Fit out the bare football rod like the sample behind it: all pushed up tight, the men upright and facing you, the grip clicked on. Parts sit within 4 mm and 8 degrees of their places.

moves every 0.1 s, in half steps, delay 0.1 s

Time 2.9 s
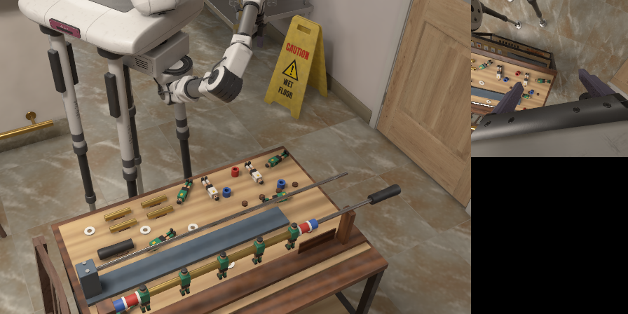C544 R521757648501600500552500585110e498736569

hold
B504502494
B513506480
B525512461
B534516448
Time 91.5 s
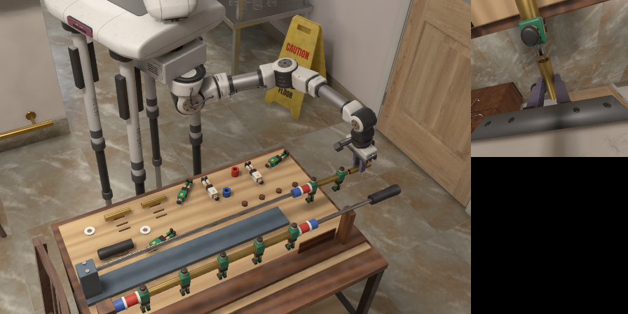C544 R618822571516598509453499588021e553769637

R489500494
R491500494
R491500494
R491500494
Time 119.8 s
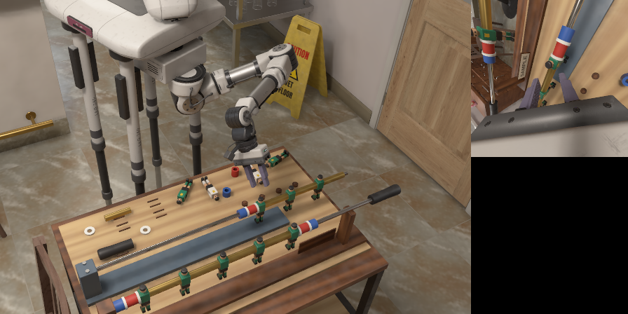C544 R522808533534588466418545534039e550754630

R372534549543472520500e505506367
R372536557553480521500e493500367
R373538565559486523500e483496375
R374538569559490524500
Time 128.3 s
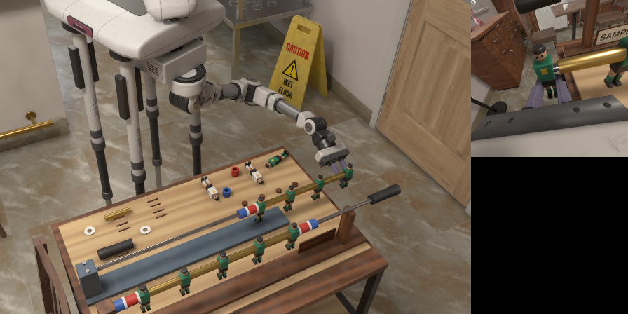C544 R605830562543537418411501454023e523819680

R469500482500500500516
R480500488
R489500494
hold
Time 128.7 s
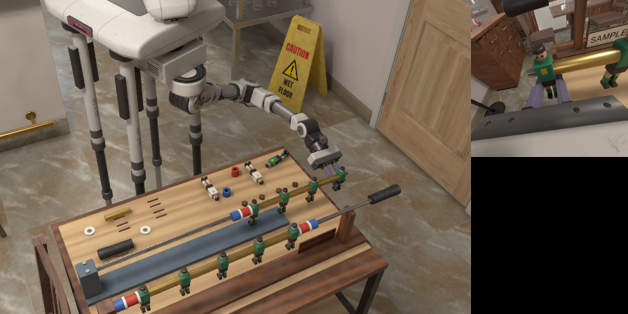C544 R599830559543537418411501454023e522821680

hold
hold
hold
hold
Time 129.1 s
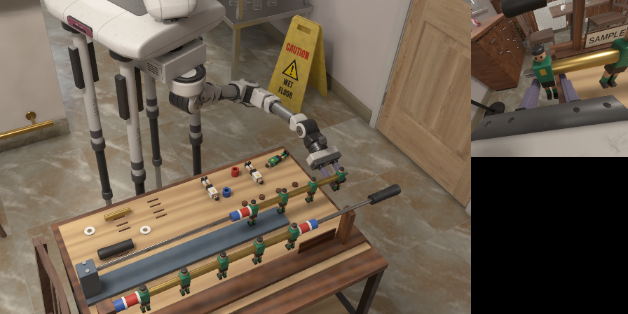C544 R599830559543537418411501454039e522821680

hold
hold
R491492519
R477482541502500502495
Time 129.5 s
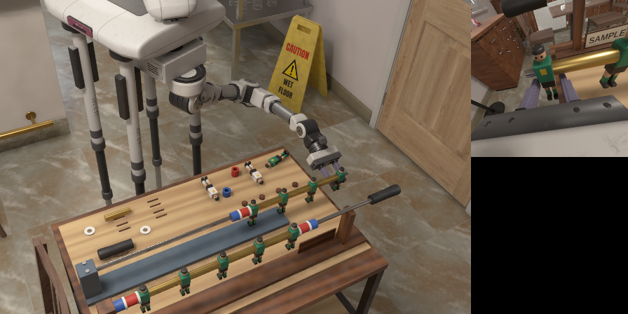C544 R599830559543537418411501454039e521821681

R460468566513500506500
R448460576526500513500
R441460559545500522500
R440466528560500531500
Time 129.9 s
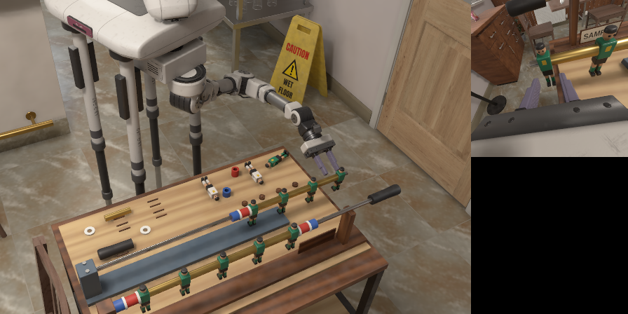C544 R590824572541549423411501454034e516806691

R441474498567500534500
R445480480569498534500
R443482468569500536500
R440480459566500538500
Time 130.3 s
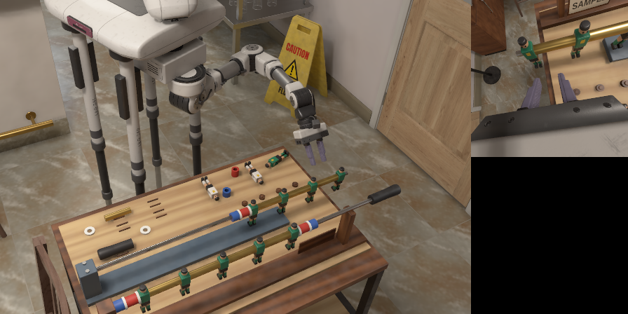C544 R579819572526586455412503453034e532774679

R428480449561502543500
R414480436555502546500
R399480426536504549500
R391482418516504547500
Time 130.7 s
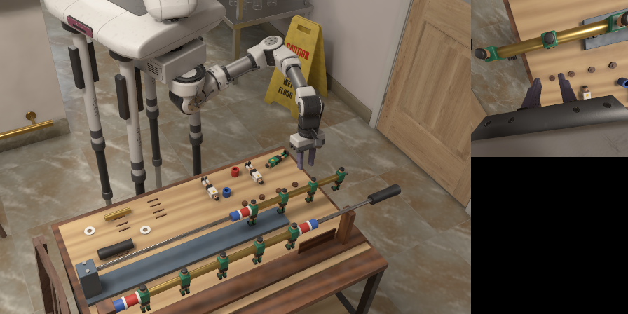C544 R564815561498600494411495454034e546758650

R383484417490502545500
R381486416473504540500
R379492424467518527500
R378496432467534513500
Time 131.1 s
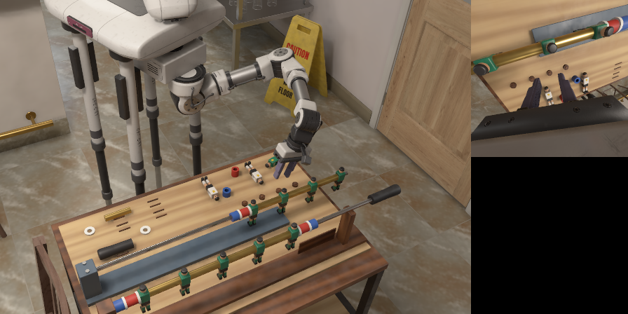C544 R540812545468594488416466458034e551766641

R374498441470548499500
R373500449471560491500
R372504455470566487500
R371508461470566487500
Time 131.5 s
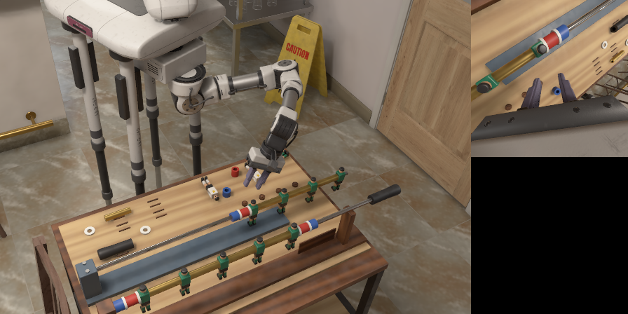C544 R514812533464591482407463499034e554771630

R369508469472566485500
R368508475472566485500
R367512481472568487500
R369514485472566487500
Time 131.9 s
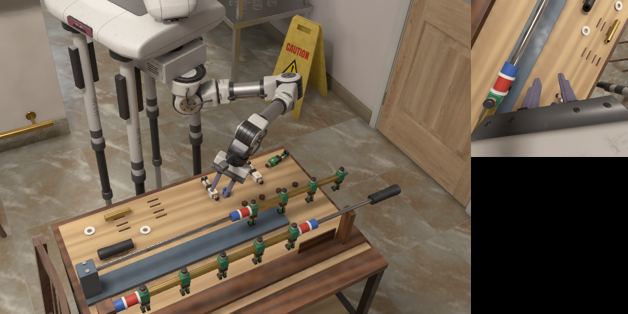C544 R488814527464591481415477548034e555773613

R368516491474564487500
R367516495474560487500
R366518501479550490500
R367520503485534493500
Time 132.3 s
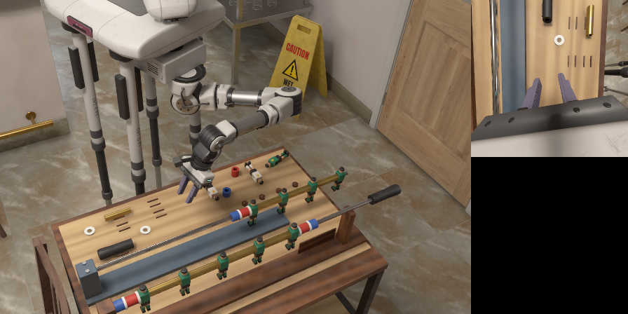C544 R461817526464591480444495583034e550772592

R369524507492518497500e451482388
R370526512e437484385
R371530516e428484388
R373534518e418488390
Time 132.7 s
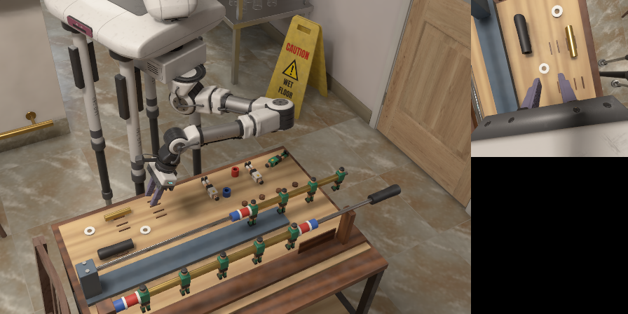C544 R434822528464591481454501589034e538768568

R385540520
R403546520
R439548514
R470542507
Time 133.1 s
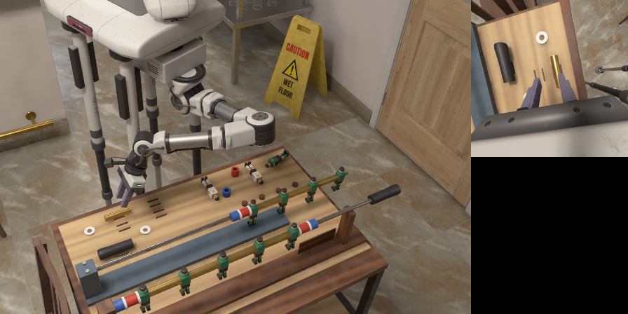C544 R412831532464591480454501589034e522768551

R491526503
hold
hold
hold
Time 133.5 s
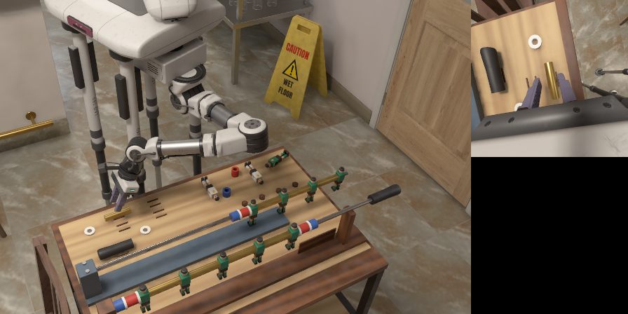C544 R410835532464591480454501589034e521770550

R500522500
R500546500
R500554500500502500500
R500544500500502500466
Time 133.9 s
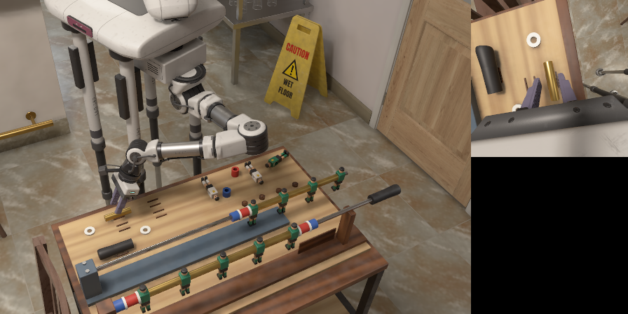C544 R410841532464591480454501589034e521774549

R500526500
R500512500
hold
hold
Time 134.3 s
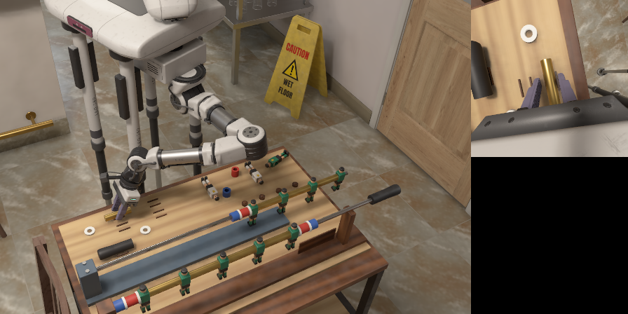C544 R410846532463591481455501589032e521776549

hold
hold
hold
hold
R500476500
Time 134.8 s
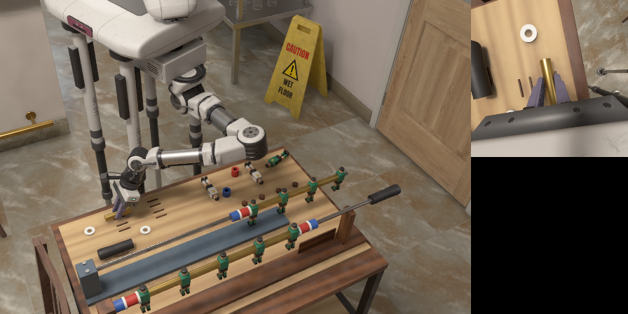C544 R410846532463591481455501589020e521776549

R504448501
R520420503
R542408505
R575410511498502500500
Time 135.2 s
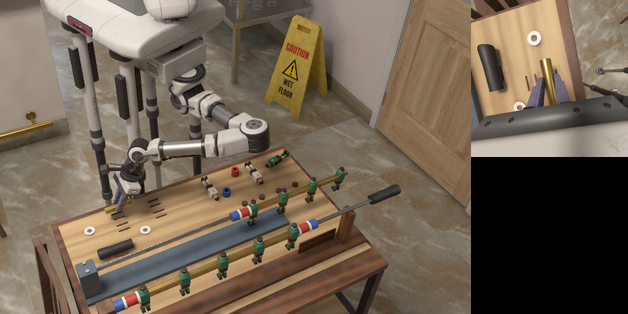C544 R414832533464591480454501589020e525768554

R601422516
R619436519496502499500
R626446520496502497500
R630454523496504497500
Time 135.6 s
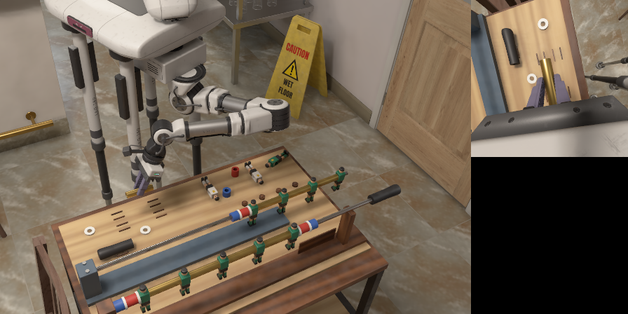C544 R436818536464591479456503590020e543766578

R632460523496504497500
R634466523496502497500
R634472525494502497500
R636474526495502495500
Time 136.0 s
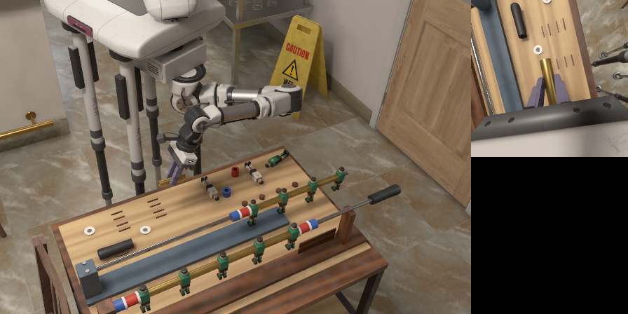C544 R463810541465591477458507590020e554773609

R638478526495502495500
R638480526
R638484526494500497500
R637486528494500497500
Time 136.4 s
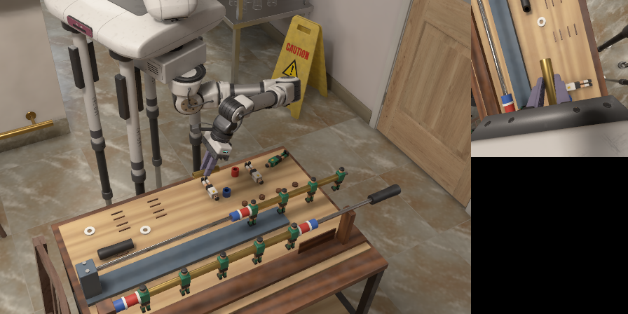C544 R490806546466590474459511590020e555783634

R637488528494498497500
R637490530494498497500
R639494530495498495500
R639496530495498495500
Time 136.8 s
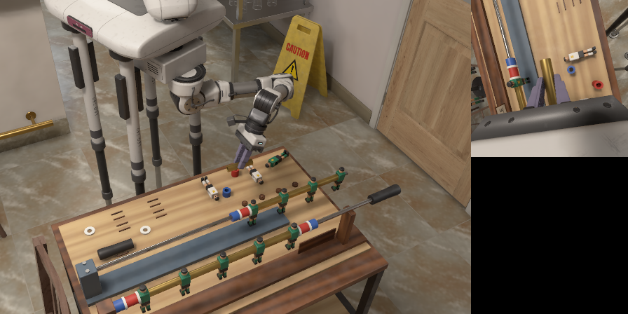C544 R517803552468590470458515590020e550791650

R639498530495498495500
R639500530494498497500
R638502532494498497500
R638506532493498495500e489486527
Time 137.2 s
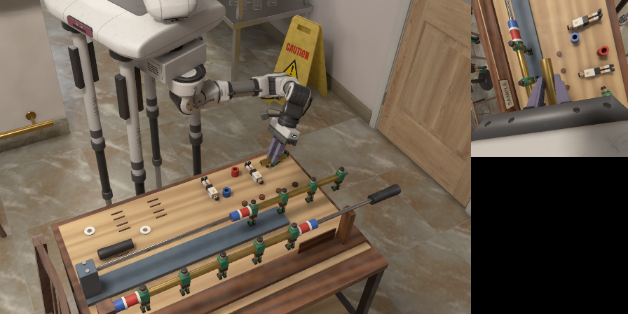C544 R545802558470589466458520588020e547795656

R638508532493498495500e492478523
R640508533493496495500
R638512532493496495500
R638516532493496495500
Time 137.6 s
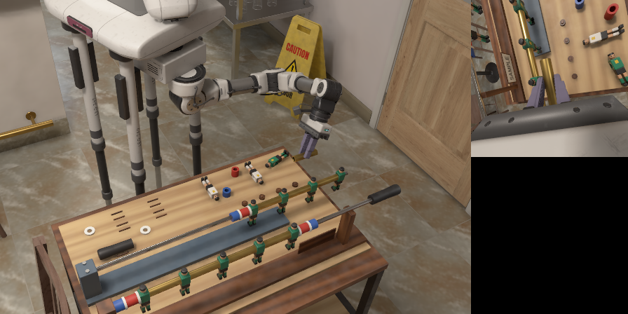C544 R572803565473588460457526587020e547792659

R638518534493498495500
R638522534494498497500
R636526534494498497500
R635532532497498495500
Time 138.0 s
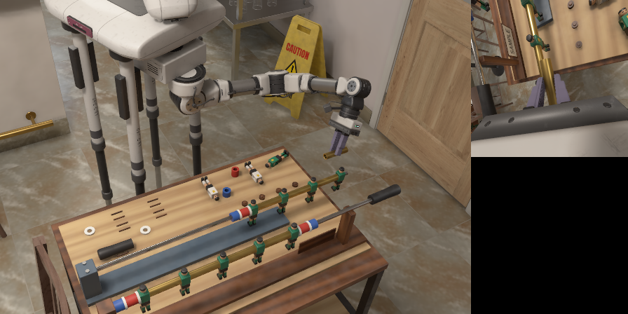C544 R600806572475586455457531585020e550790652

R629538531497498495500
R610546521
R584550509
R537550488
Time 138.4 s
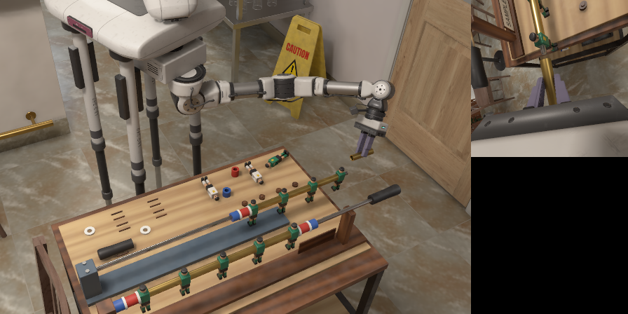C544 R622813576476585453457534584020e554785637

R495546473
R467536468
R460524471
R473512481
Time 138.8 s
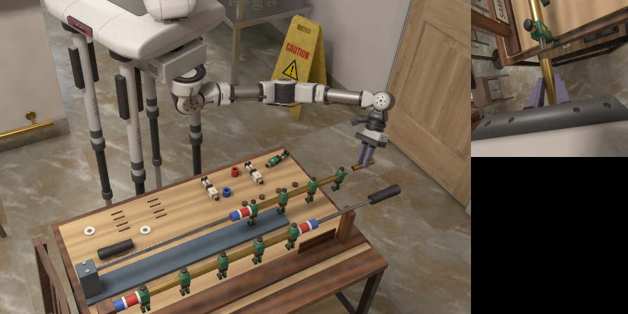C544 R618820571477586454457533584020e553791640

hold
hold
hold
R498500500
R494500497
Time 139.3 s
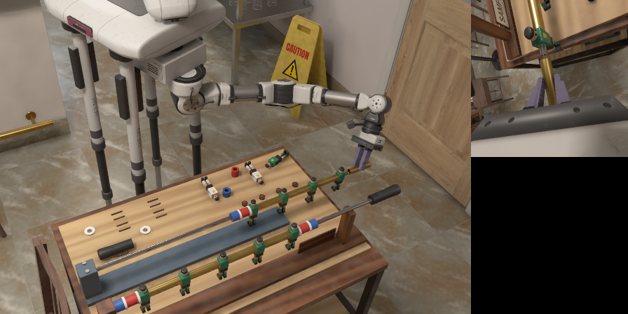C544 R616821570477586454457533584020e553792640

R491500494
R491500494
R491500494
R490500496
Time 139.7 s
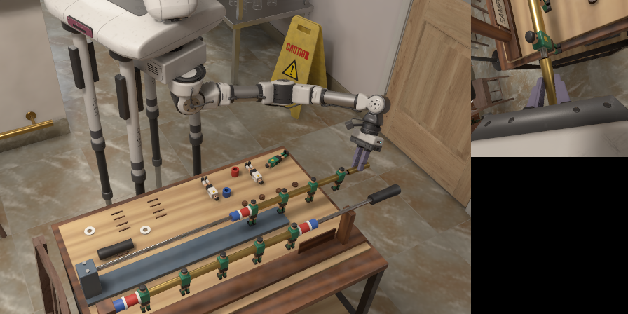C544 R615821569477586454457533584020e553793641

R490500496
R489498494
R491498494
hold
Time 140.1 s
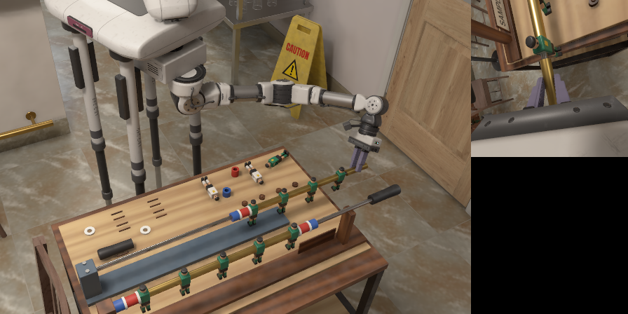C544 R613821568477586454457533584020e552794643

hold
hold
R474498485
R446498470
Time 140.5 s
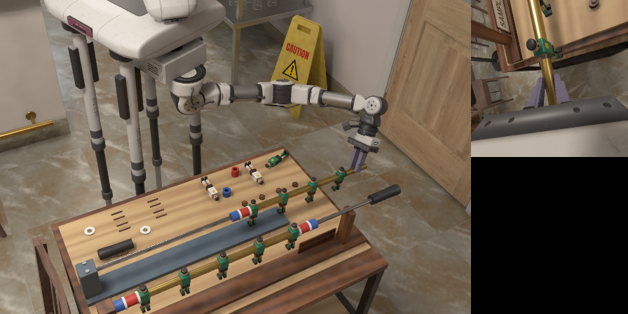C544 R611821567477586454457533584020e552794643

R422500458498500498500
R415500455
R422500460
R440500469500500502515
